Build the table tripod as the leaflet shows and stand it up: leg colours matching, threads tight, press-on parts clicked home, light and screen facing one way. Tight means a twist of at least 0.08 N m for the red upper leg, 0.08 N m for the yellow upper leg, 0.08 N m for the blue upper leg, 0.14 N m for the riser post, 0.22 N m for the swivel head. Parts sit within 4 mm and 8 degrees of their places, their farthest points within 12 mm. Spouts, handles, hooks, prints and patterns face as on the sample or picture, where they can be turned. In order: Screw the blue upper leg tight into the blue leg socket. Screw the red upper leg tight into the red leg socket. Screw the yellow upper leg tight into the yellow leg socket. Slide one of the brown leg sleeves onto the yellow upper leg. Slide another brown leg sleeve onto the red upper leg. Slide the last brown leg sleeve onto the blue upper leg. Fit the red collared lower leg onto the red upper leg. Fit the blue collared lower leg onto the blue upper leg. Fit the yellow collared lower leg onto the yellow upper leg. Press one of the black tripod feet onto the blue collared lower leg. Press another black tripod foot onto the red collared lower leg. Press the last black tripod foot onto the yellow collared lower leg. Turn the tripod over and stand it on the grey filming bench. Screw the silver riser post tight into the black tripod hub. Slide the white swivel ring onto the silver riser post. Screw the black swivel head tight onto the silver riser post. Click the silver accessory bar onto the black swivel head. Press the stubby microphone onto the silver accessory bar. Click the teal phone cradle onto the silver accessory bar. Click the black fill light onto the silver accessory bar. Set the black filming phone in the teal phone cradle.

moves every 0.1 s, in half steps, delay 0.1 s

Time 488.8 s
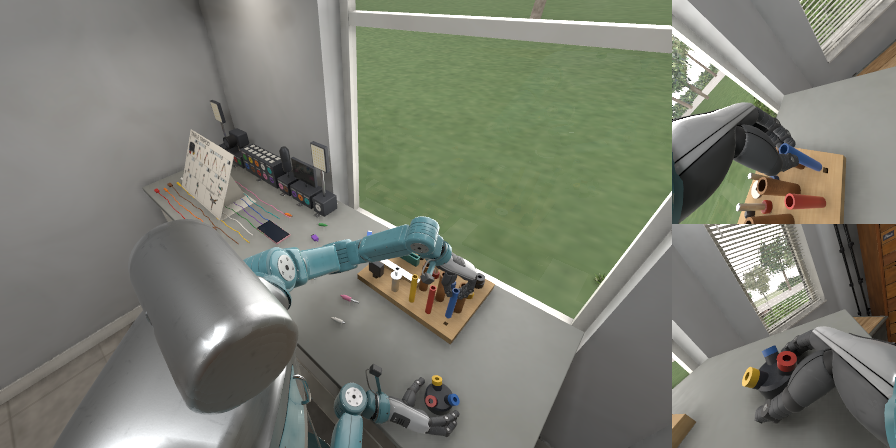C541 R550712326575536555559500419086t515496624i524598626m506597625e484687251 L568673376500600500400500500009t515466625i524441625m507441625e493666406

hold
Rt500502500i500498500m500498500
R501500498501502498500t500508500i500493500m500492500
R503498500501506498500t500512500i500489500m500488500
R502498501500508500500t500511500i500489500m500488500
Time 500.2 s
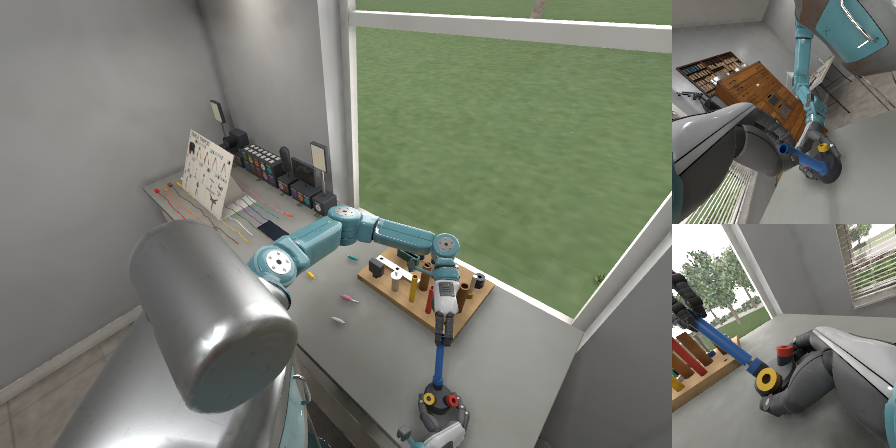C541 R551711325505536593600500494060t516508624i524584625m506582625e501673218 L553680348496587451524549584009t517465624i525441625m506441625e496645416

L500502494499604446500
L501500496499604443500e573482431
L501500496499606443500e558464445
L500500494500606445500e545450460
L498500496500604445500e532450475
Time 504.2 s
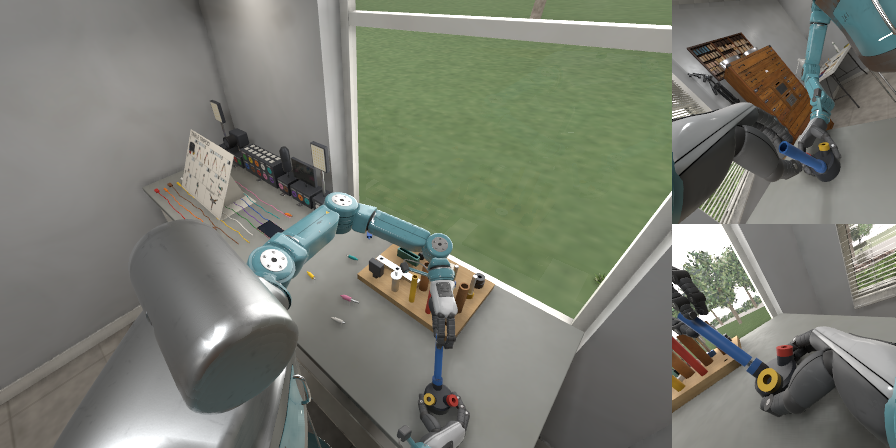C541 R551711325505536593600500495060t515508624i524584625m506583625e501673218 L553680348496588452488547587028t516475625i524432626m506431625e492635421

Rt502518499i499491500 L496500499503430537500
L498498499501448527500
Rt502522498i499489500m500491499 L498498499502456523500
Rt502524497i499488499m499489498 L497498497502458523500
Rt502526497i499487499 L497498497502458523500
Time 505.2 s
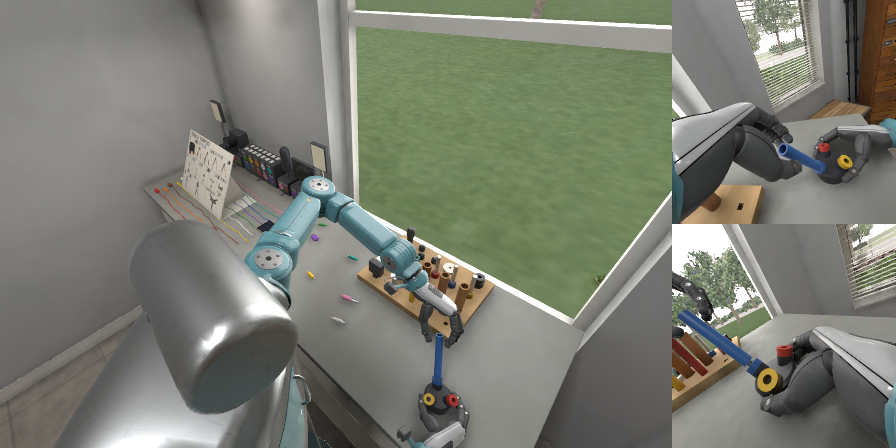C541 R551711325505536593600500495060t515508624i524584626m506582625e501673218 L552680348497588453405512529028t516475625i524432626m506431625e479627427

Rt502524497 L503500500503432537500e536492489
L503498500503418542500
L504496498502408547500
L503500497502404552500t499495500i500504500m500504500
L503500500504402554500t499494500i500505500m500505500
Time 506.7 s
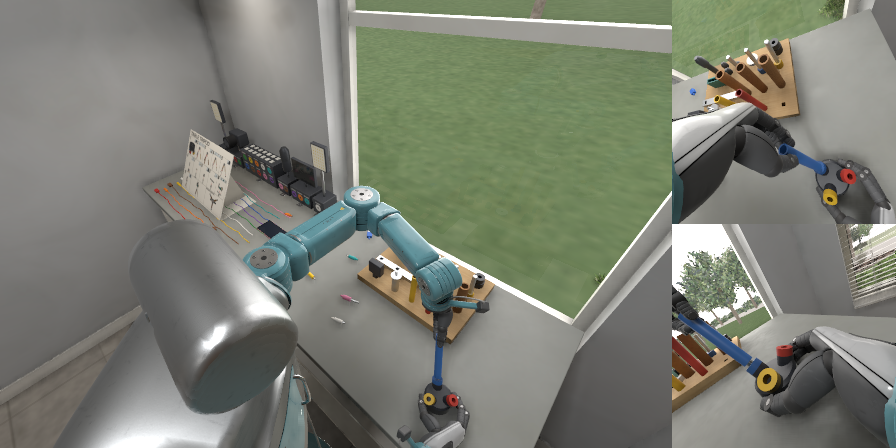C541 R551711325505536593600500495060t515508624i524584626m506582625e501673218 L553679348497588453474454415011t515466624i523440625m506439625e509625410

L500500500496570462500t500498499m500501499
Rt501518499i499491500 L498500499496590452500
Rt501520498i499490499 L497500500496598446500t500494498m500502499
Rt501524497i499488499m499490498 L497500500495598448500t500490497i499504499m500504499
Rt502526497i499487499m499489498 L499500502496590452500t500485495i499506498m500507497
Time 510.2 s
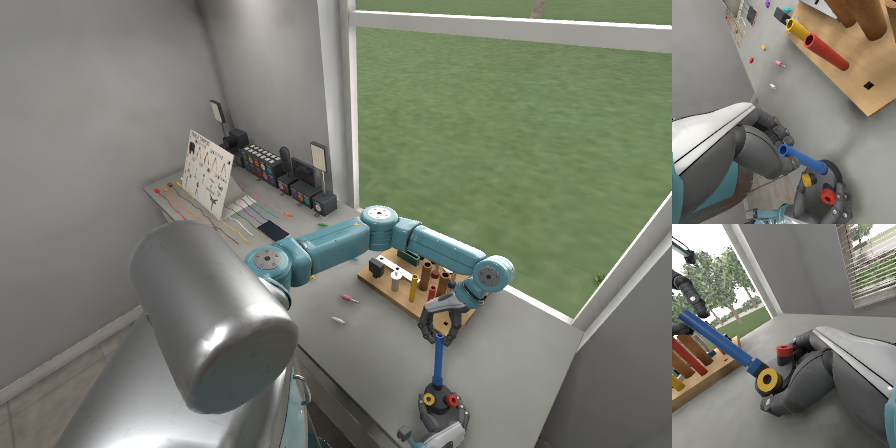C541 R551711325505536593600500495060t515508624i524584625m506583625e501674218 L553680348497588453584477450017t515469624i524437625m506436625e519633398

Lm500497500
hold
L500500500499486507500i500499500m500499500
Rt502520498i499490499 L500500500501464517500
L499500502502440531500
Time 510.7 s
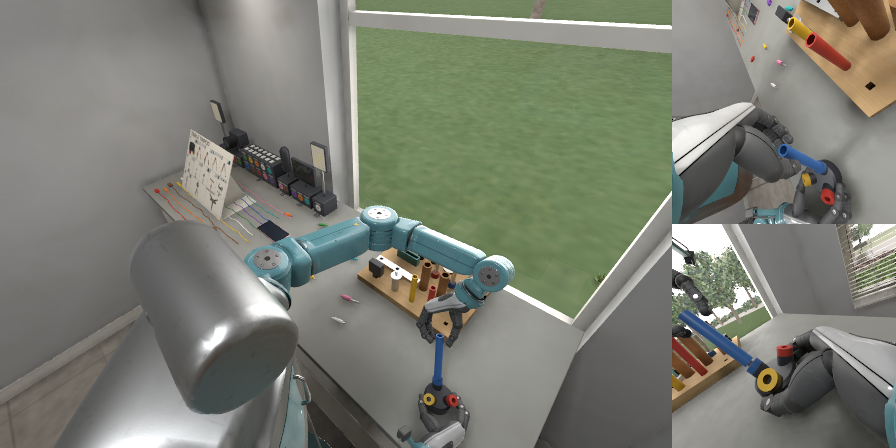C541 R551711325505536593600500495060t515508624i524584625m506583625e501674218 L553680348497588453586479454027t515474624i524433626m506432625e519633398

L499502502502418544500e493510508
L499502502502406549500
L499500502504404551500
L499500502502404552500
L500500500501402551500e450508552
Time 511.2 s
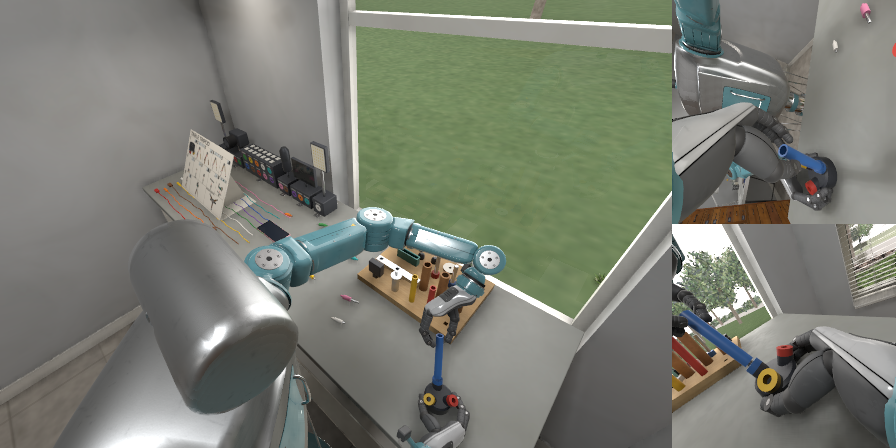C541 R551711325505536593600500495060t515508624i524584625m506583625e501673218 L552680348498588453595516526027t515474624i524432625m506432625e515637401

Rt502519499m500492499 L499500502501402551500
L499500502502404552500
Rt502521498m499491499 L497498500504404551500
Rt502524497i499489499m499490498 L498498499504404551500
Rt502525497i499488499m500489498 L498500499502404549500e423468550
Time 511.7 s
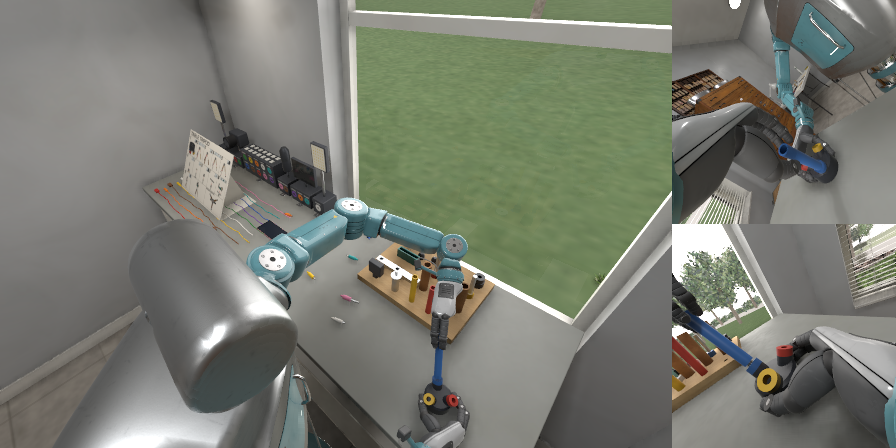C541 R551711325505536593600500495060t515508625i524584625m506583625e501673218 L552680348497588453533545583027t515474624i524432625m506432625e499637416

L498500499502404549500
Rt502524497m500490498 L498500499503418542500
Rt502523497 L498498499501438533500
L498498499499450526500
L498500499500452524500
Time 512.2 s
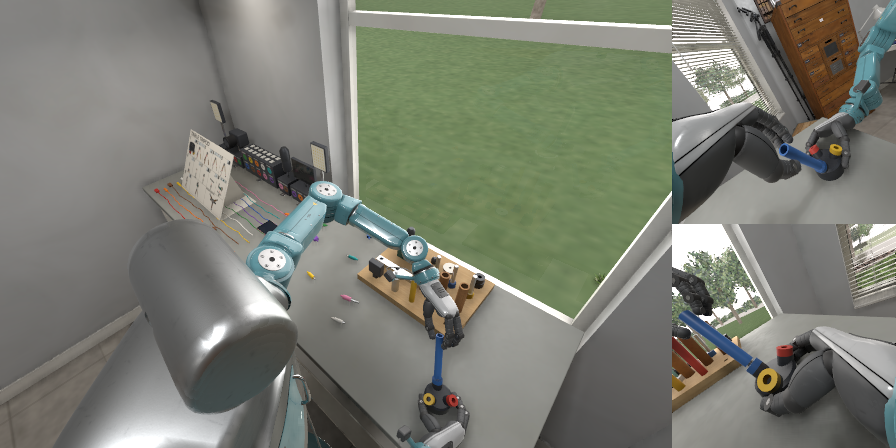C541 R551711325505536593600500495060t515508624i524584625m506582625e501673218 L552680348497589454439535571027t515474624i524432625m506432625e483630426

Rt502521498i499489500m500491499 L498500499500454524500
Rt502520498i499490499 L498498499500456524500
Rt502519499m500492499 L500498497500456524500
L501500498502456523500
L500500500502454525500
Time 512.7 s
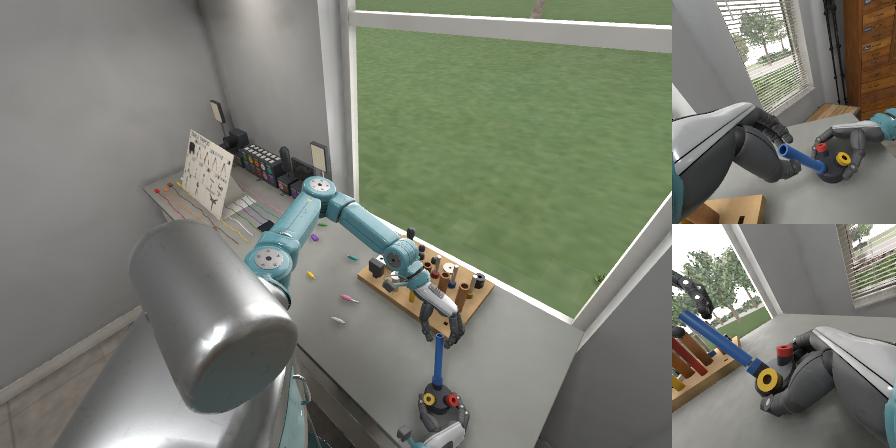C541 R551711325505536593600500495060t515508624i524584625m506583625e501673218 L552680347497588453410518539027t515474624i524432625m506432625e479627427

Rt502522498m500491499 L502500501502444531500
Rt502524497i499488499m499490498 L503500500501432535500e533492489
Rt502526497m499489498 L504500498503422539500
Rt502525497 L503498500503412545500
Rt502524497 L503500500504406551500t500496500i500505500m500505500
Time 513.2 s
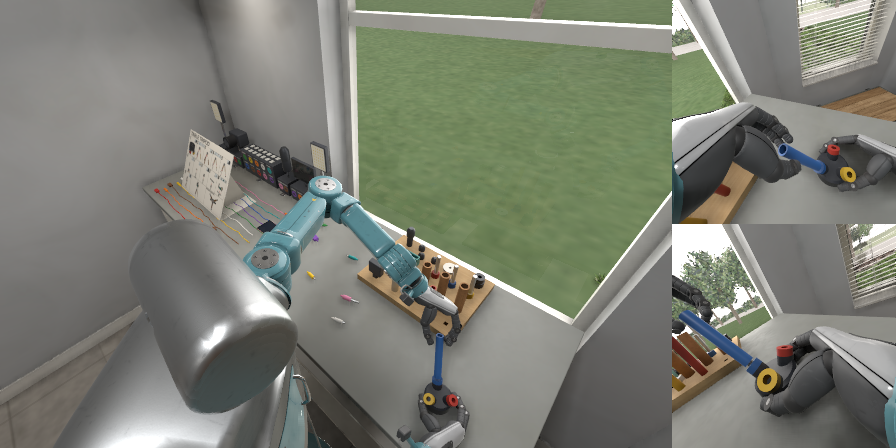C541 R551711325505536593600500495060t515508625i524584625m506582625e501673218 L552680347497588453402488485027t515474624i524432625m506432625e486626425

Rm500490498 L503500500502402552500
L500500500504412548500t500496500i500505500m500505500
L498500499501430538500t500496500i500504500m500505500
Rt502523497i499489499 L498500499502454525500i500503500
L498500499501480511500m500501500
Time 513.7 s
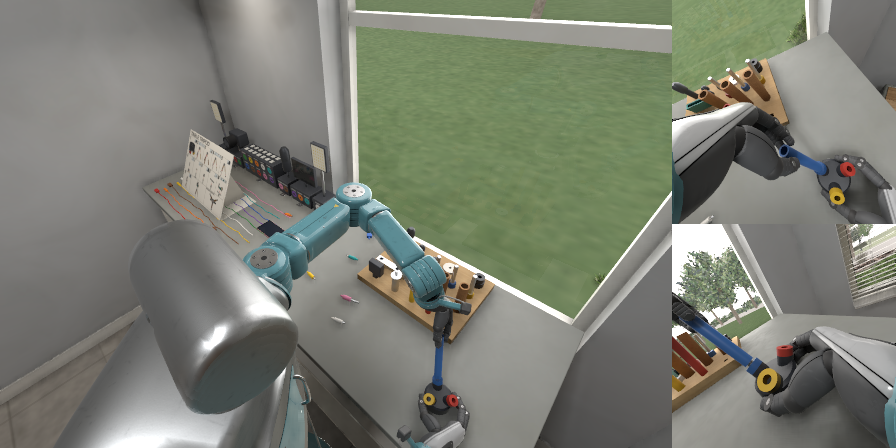C541 R551711325505536593600500495060t515508625i524584625m506582625e501673218 L553680348497588453449458425018t515470624i524437625m506437625e505625413

Rt502522497 Lt501489497i499507498m500506498
Rt502522498m500491499 L498502499499500502500t501485495i499508497m499507496
Rt502520498i499490499 Lt501490497i499505498m500505498
Rt502519499i500491500m500492499 Lt501490497i499505499m500506498
Rt501518499m500493499 L500500500501510496500i499505499m500505498
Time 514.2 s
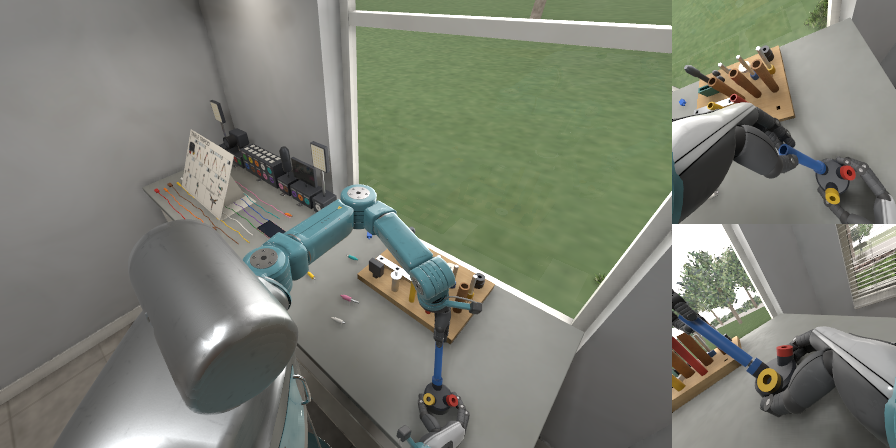C541 R551711325505536593600500495060t515508624i524584625m506583625e501673218 L552680347497588453464455418010t515466624i524442625m506441624e507625412

Rt501517499 L500500500500528484500
Rt502521498i499489499m500491498 L500502500498552472500t500492498i499504499
Rt502524497i499488499m500490498 L500502500496576459500t500493498m500503499
L500500500496590452500t499494498e420504550
Rt502523497 L497500500496596449500i500503499
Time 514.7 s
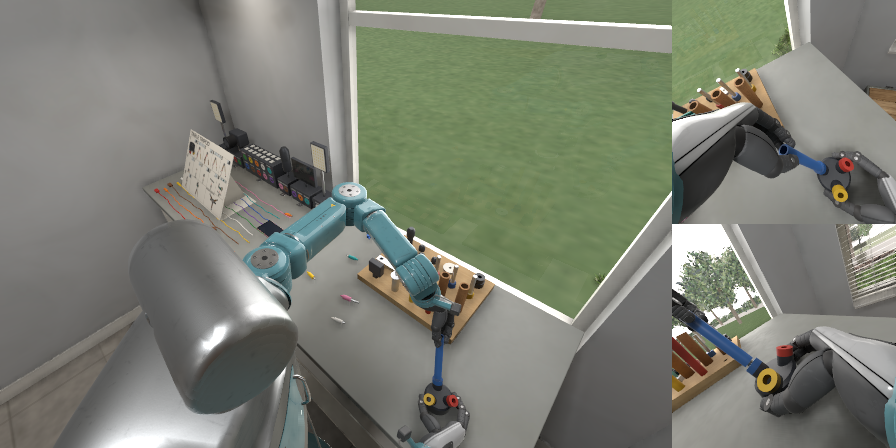C541 R551711325505536593600500495060t515508624i524584625m506582625e501673218 L553680347497588453430464438010t516466624i524441625m506441625e499627418

Ri499489499 L497500500495592451500t499495499
Rt502522498 L499502502495582456500m500502499
Rt502520498i499490499m500492498 L500502500497572461500i499502499
Rt502519499i499491500m500492499 L500500500496562465500t499496499
Rt502518499m500493499 L499500502496552470500t499497499m500501500
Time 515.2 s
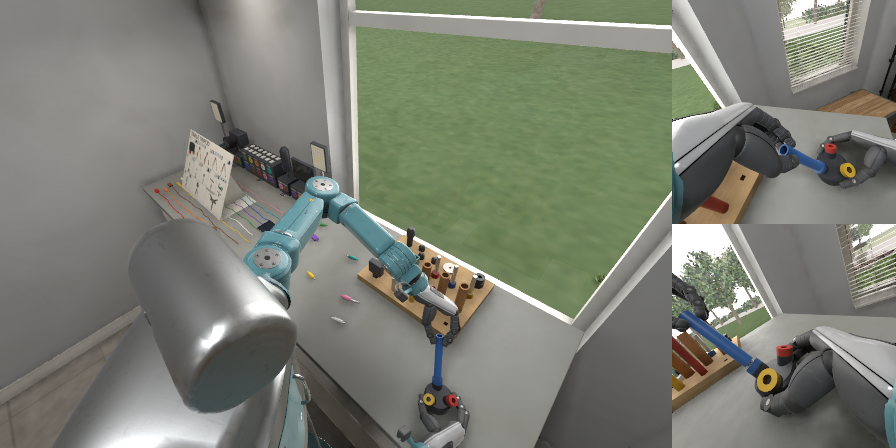C541 R551711325505536593600500495060t515508624i524584625m506582625e500673218 L552680347496588453401502512011t516467624i524441625m506440625e481627426

Rt502517499 L500502500498546475500
Rt502521498i499489499m499491498 L500502500498544477500m500502500
Rt502524497i499488499m499489498 L500502500498544477500t499496499
Rt502525497i499487499 L500502500498546475500t499495498m500503499
L500502500499548473500
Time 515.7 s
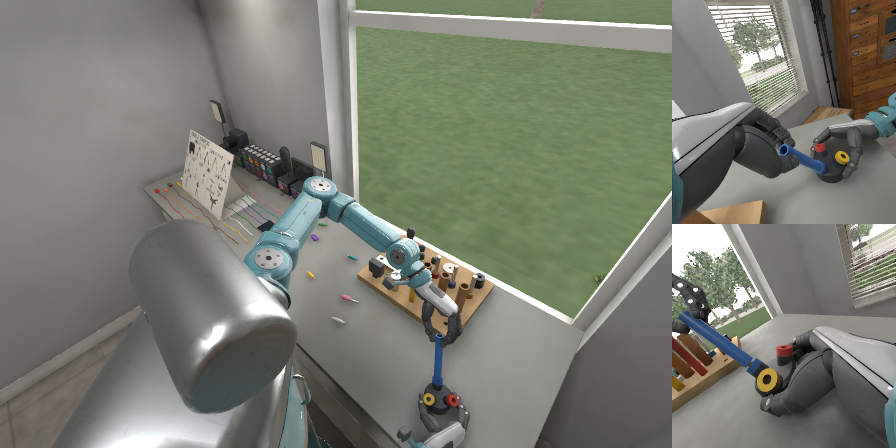C541 R551711325505536593600500495060t515508624i524584626m506583625e500673218 L552680348496588453415522549011t515467624i524441625m506440625e480627427

R500500500t502524497i499488499 L500500500499550473500t499496499m500502499
Rt502522498i499489499m500491499 L498500499498558469500t499493499i500504499m500503499
Rt502521498 L498500499497574461500t500491497i499505498m500504498
L500500500496590452500t500491497e566526467
L501502498495598448500t499494498i499503499m500503499
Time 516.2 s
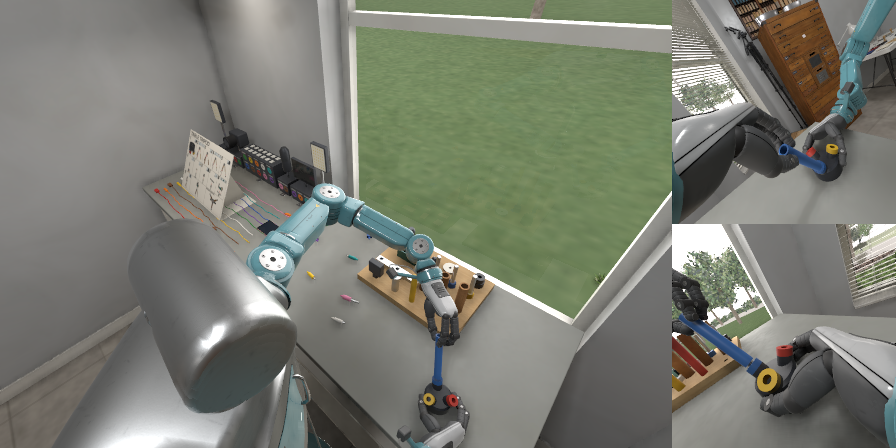C541 R551711325505536593600500495060t515508624i524584625m506583625e500673218 L552680348496588453465543583010t516466624i524441625m506441625e487633423

L501500498496598446500
L500500500498598448500t499491498i499504499m500504499e579512442
L500502500500598448500m500505498
L501502498499598446500t500492498m500504498
L501502498499596446500t499494498i500503499m500503498e555488445
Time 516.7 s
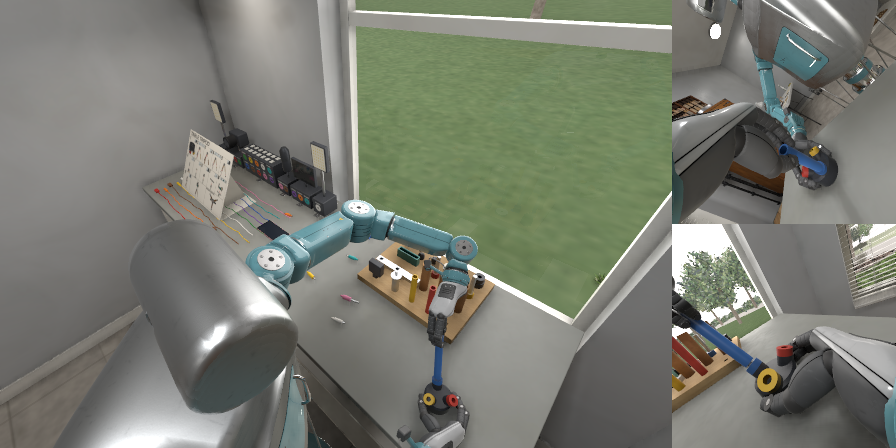C541 R551711325505536593600500495060t515508624i524584625m506583625e501673218 L552680348497588452562539568010t515466624i523441625m507441625e508637410

L500502500500596448500t499496498i500502499m500502499
L500502500500598448500t499497499i500501500m500501500
L503500500499598446500e525480474
L503500500499592449500
L500500500500574457500t500499500m500501500
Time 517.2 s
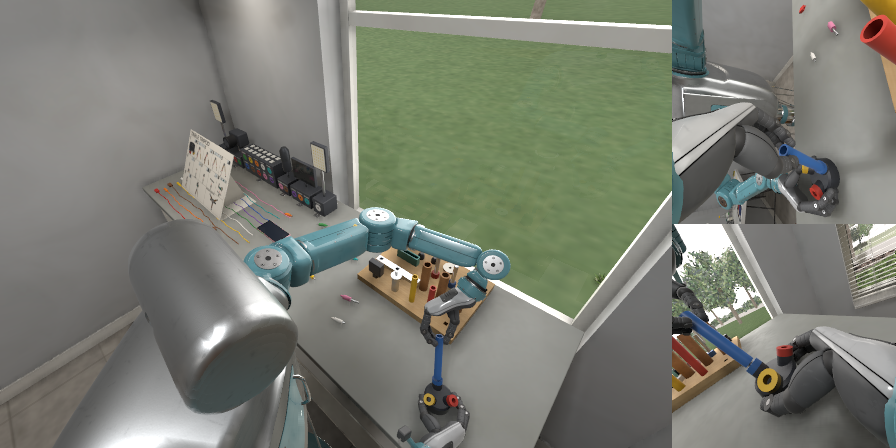C541 R551711325505536593600500495060t515508624i524584625m506583625e501673218 L552680348497588452600502497011t515467624i524441625m507440625e518634398

L500500500501550472500t500501500i500500499m500500499
L500502500499524486500t500501500i500499500m500498500
Lt500502500i500498500m500497500
Lt500502500i500497500m500497500
Lt500506500i500493500m500494500
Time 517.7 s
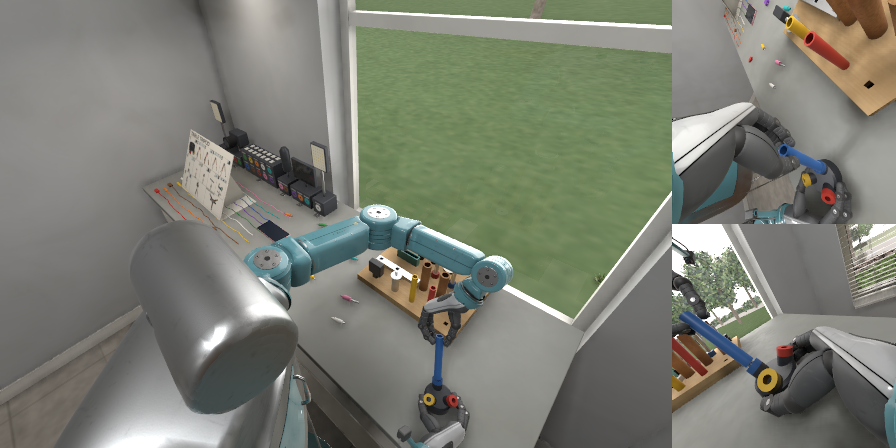C541 R551711325505536593600500495060t515508624i524584625m506583625e501673218 L552680347497588453584476451015t516469624i524440625m507439625e519632398

Lt500505500i500493500m500494500
hold
hold
L502500501502484510500
L502500501503462521500
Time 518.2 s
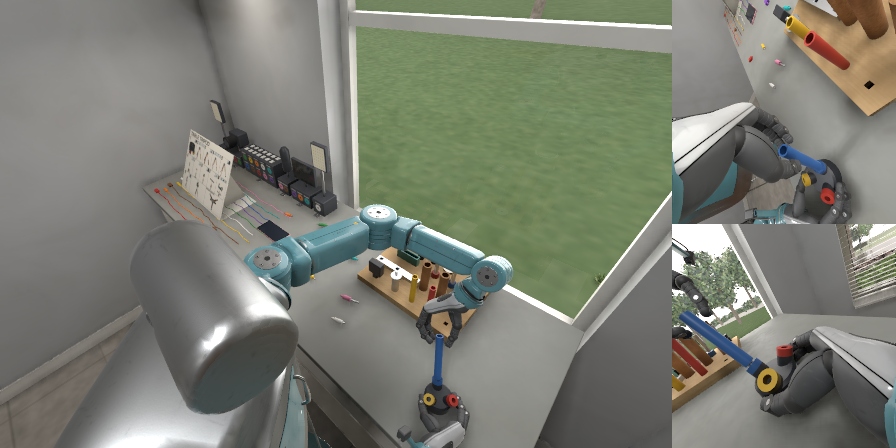C541 R551711325505536593600500495060t515508624i524584625m506583625e501673218 L552680347497588453584476451027t515474624i524432625m507432625e519632398

L500500500501434535500e495506503
L498500499502410547500
L499500502502400552500
L499502502503398555500e465518538
L499500502503396555500
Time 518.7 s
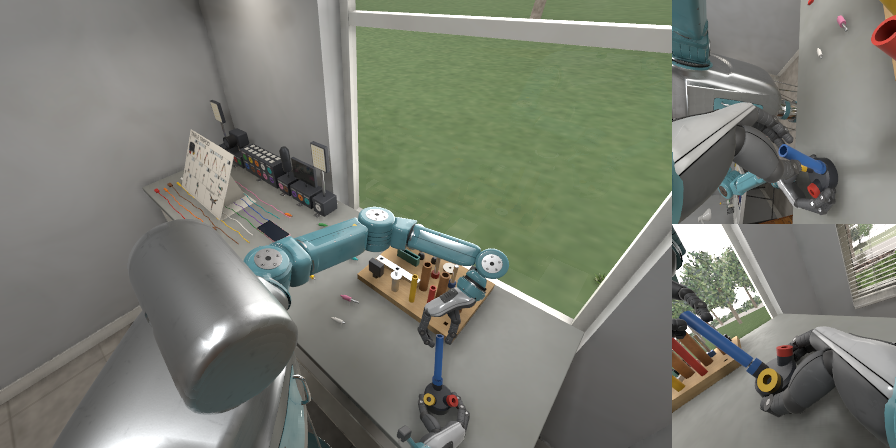C541 R551711325505536593600500495060t515508624i524584625m506583625e501673218 L552680347498588453600505504027t515474624i524432625m507432625e517636400

L499500502503396555500
L499498502503398555500e434500562
L497498500503398555500
L498500499504398554500
L498500499502398552500
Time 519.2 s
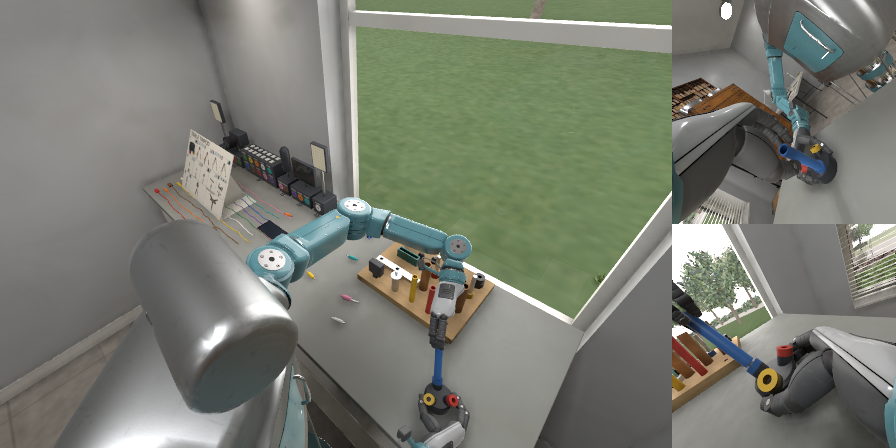C541 R551711325505536593600500495060t515508624i524584625m506583625e501673218 L552680348497589454531545584027t515474624i524432625m507432625e501637415

L498500499502408547500
L497498500502420541500
L498500499503428537500e459468520
L498498499502440531500
L498498499499450526500
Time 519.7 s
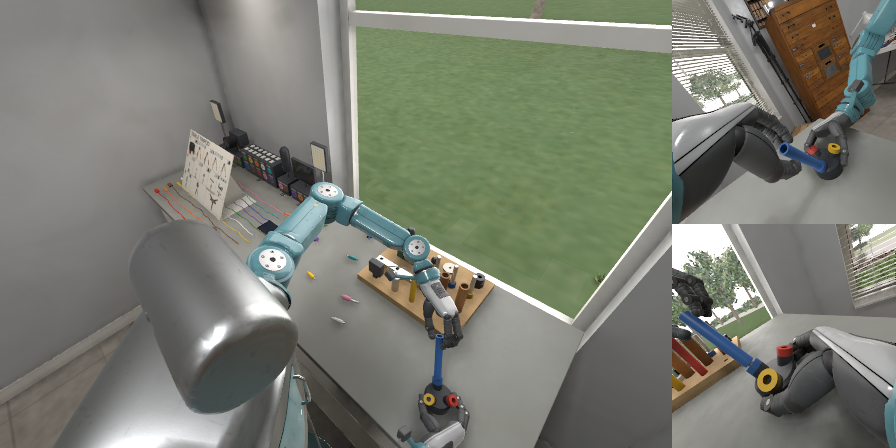C541 R551711325505536593600500495060t515508624i524584625m506583625e501673218 L552681348497589454443536574027t515474624i524432625m507432625e483630425

L498500499500456524500
L500498497500458524500
L500498497502456523500
L500500500500454524500
L502500501502452525500
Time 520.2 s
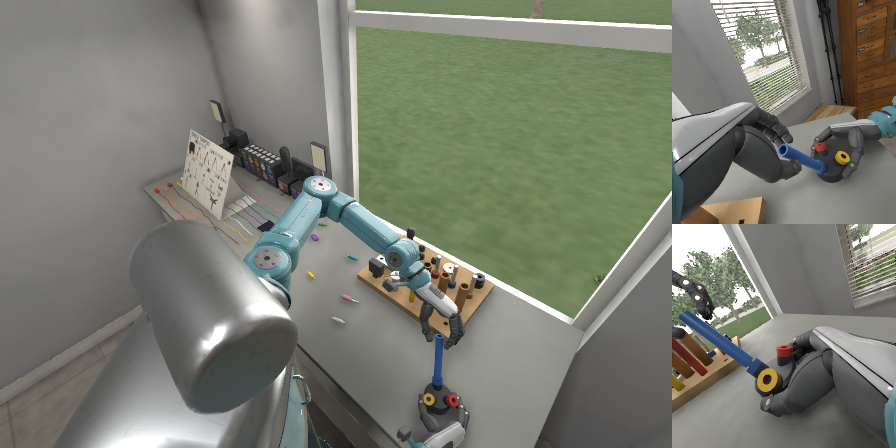C541 R551711325505536593600500495060t515508624i524584625m506583625e501673218 L552680347497589454411518542027t515474624i524432625m507432625e480627427

L503500500502452525500
L503498500502450525500
L503500500501434535500
L503500500502414547500t500499500m500501500e561496476
L503500500504402551500t500495500i500504500m500505500
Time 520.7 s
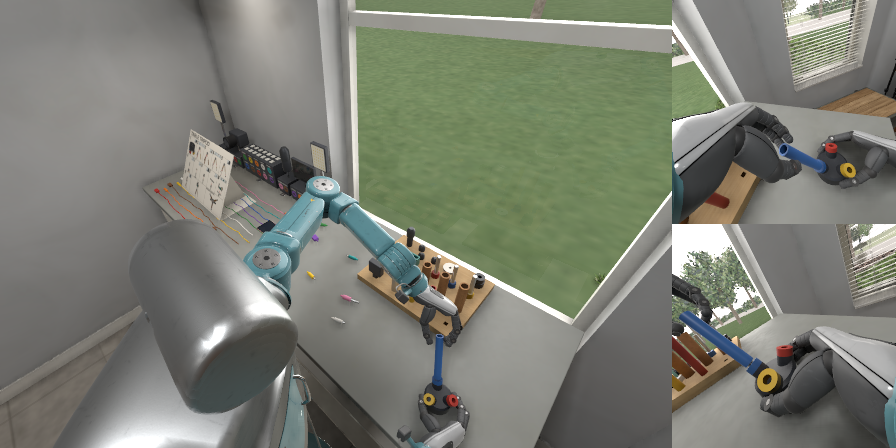C541 R551711325505536593600500495060t515508624i524584625m506583625e501673218 L552680347496588453400493495027t515474624i524432625m507432625e484627425

L501500498504398554500e593488451
L501500498504412548500i500504500m500505500
L500500500503432537500t500496500i500504500m500504500
L497500500502460523500i500504500
L498500499501484508500t500495499m500503499
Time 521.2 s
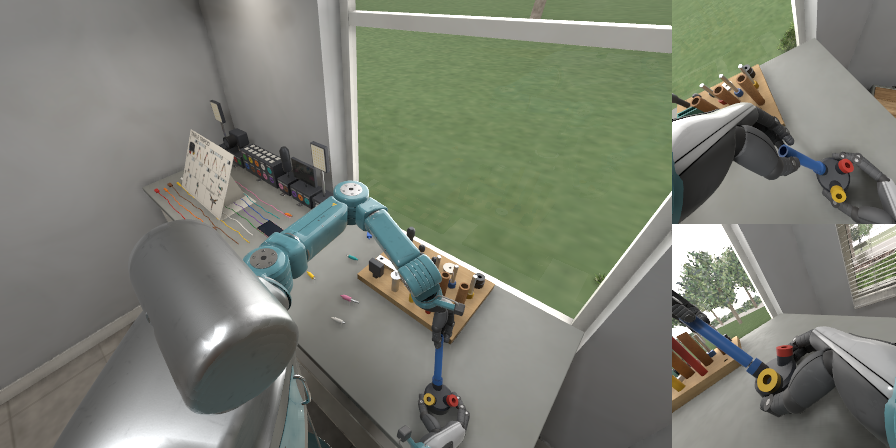C541 R551711325505536593600500495060t515508624i524584625m506583625e501673218 L553680347497588452446458427017t516469624i524437625m507438625e503625415

Lt501483494i498508497m499509496
Lt503474489i498512495m499513494
L500500500t502479491i498510496m499511495
L500500500501516493500t502480492
L500500500499538480500t501481493i498508497
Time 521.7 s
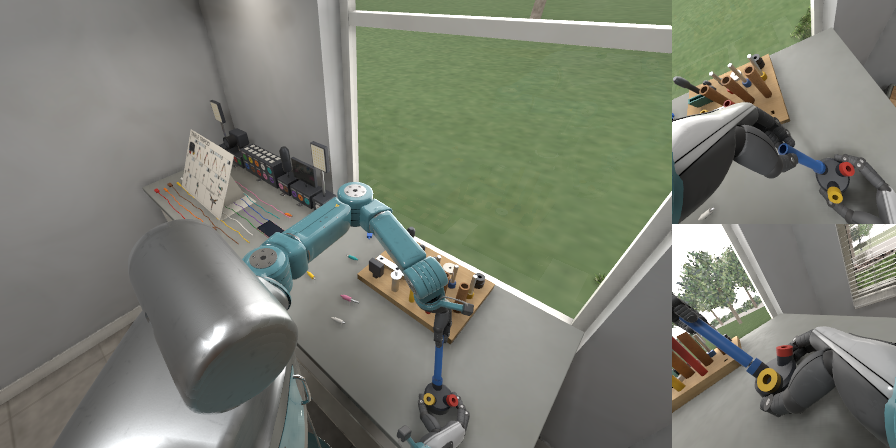C541 R551711325505536593600500495060t515508624i524584625m506583625e501673218 L552680347497588453453457423009t516464623i524441624m506440625e505625413

L499500502497564466500t501483494m500510496
L499500502495586454500t500484494i499507498m500509496
L497500500495598448500t500486495i499506498m500508497
L497500500496600446500t500488496i499505498m500507497
L499500502495586454500t499489497i499505499m500506498
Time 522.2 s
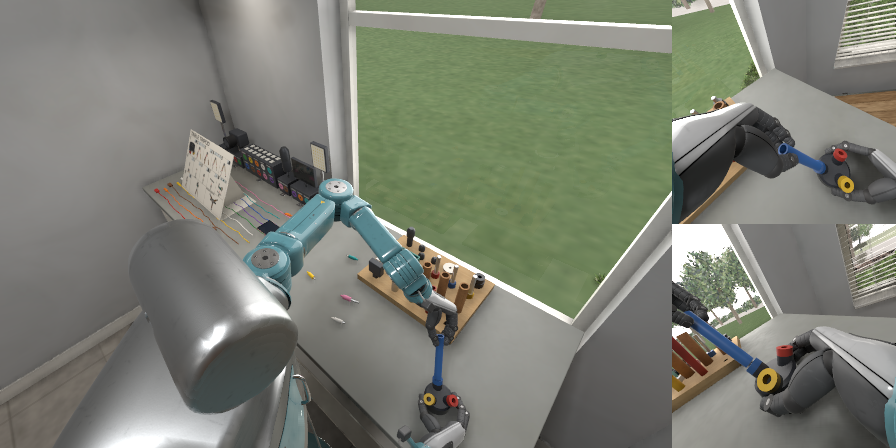C541 R551711325505536593600500495060t515508624i524584625m506582625e501673218 L552680347496588453411475461009t516465623i524441624m506441625e490627423

L499500502496564465500t499490497i499504499
L500500500498552472500
L500500500498548475500t499492497m500505498
L500500500497546476500t499494498i500503499m500504498
L500502503497544476500
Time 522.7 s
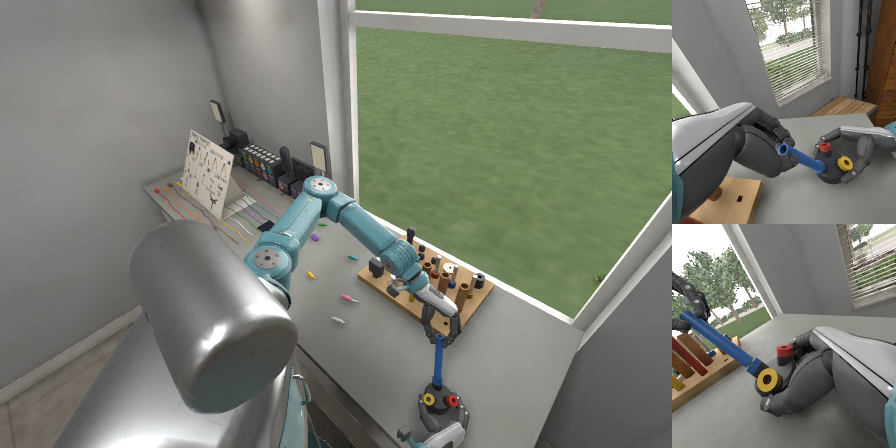C541 R551711325505536593600500495060t515508624i524584625m506582625e501673218 L552680347496588453405512530010t516465624i523441625m506440625e480627427

L500502503500542476500t499493498
L500500500500542476500t499491497i499503499m500505498
L498500499498544477500
L500500500498550475500t499490497i499505499m500506498
L500500500497564466500e529538485
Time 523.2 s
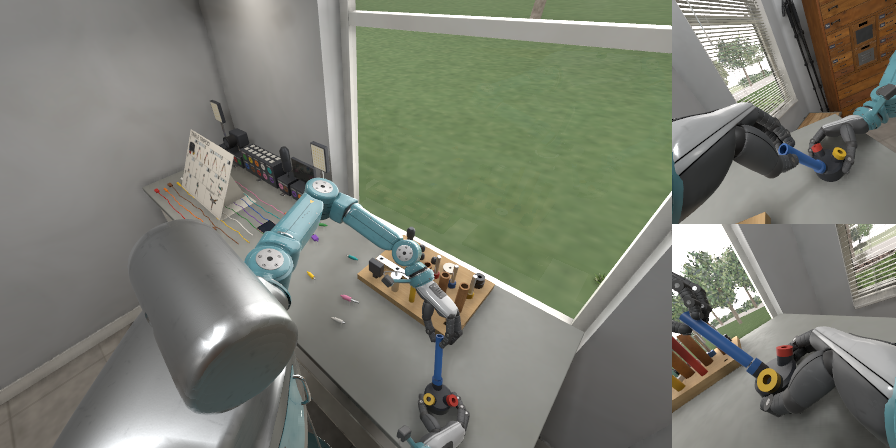C541 R551711325505536593600500495060t515508624i524584625m506582625e501673218 L552680348496588453429531563010t516465623i524440625m506440625e481629426

L500500500497578458500t499489497
L500500500496590452500t499491497
L501500498496598446500t498493498i499503499m500505498
L500500500497602445500t498495499i499502499m500504499
L500500500497604445500t498496499m500503499e585518436
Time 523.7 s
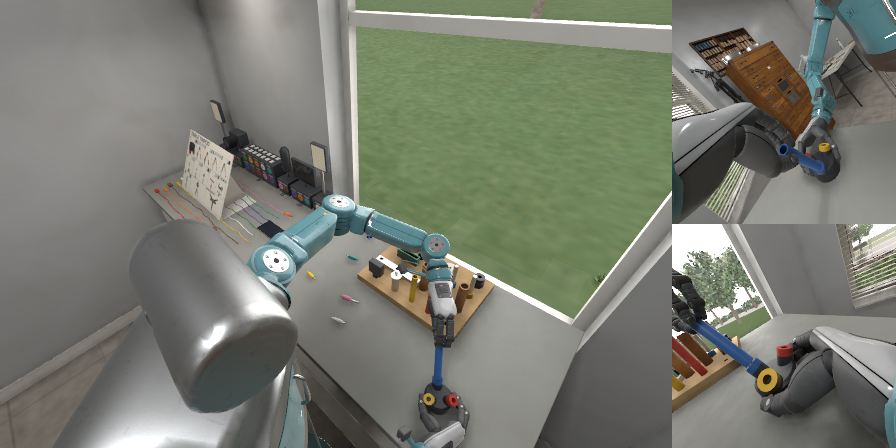C541 R551711325505536593600500495060t515508624i524584625m506582625e501673218 L552680348497588453505547588010t516466624i524441625m506441625e494639419

L500502500497604445500t499496499i500501500
L500502500499604443500t499497499i500500499m500502499e572488438
L500500500500604442500t499498499i500499500
L501500498501604443500m500501499
L501500498500604445500t500495499i500501500m500502499e534478463
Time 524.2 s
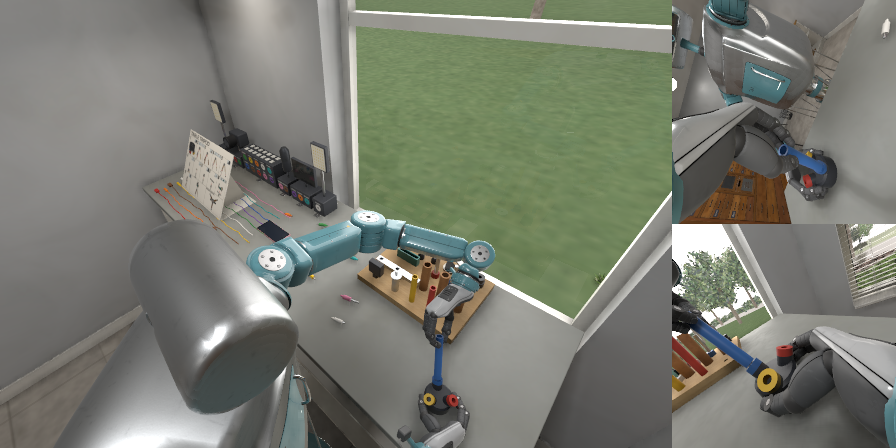C541 R551711325505536593600500495060t515508624i524584625m506583625e501673218 L552680348497588452591522536012t515467624i524440625m506441625e514640403

L503500500499602443500t500493499i500503500m500503499
L502500501499586452500t500498500i500501500m500501500e511472494
L500500500500566463500t500501500i500499500m500499500e506464502
L500500500500538479500t499502500i500498500
Lt499502500i500497500m500498500
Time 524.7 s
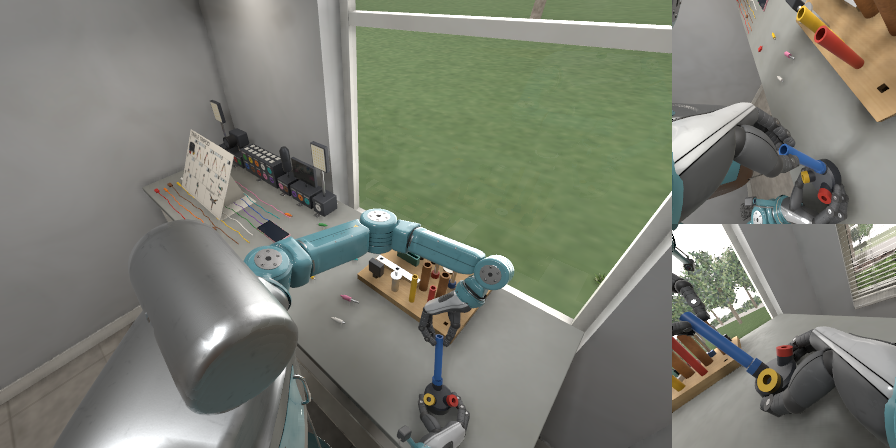C541 R551711325505536593600500495060t515508624i524584625m506583625e501673218 L552680347497588453587479456012t516467624i524440625m506440625e519634398

Lt499503500i500497500m500497500
Lt500505500i500495500m500495500
Li500495500m500494500
Lm500495500
Lt500502500i500498500
